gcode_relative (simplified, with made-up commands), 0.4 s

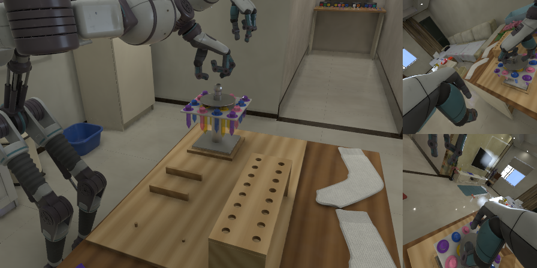R 673 216 245, 3 2 -100, 83 56 4, 22, tips 24 28 134, 25 85 135, 9 54 84. L 672 484 346, 1 0 -100, -91 42 -1, 17, tips 22 -32 153, 23 -85 155, 9 -54 93. Base. Camera 1095 -751 571, -39 80 -45, 90 44 -1

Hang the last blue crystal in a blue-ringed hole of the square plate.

T1 G91 G1 X-12.0 Y-72.5 Z50.6 A0.0 B0.0 C0.0 S27.1
T1 M100 (thumb) 0.0 0.4 -1.2
T1 M100 (index) -0.1 1.3 0.4
T1 M100 (middle) 0.0 -0.1 4.0
T2 G91 G1 X0.0 Y0.0 Z0.0 A0.0 B0.0 C0.0 S16.8
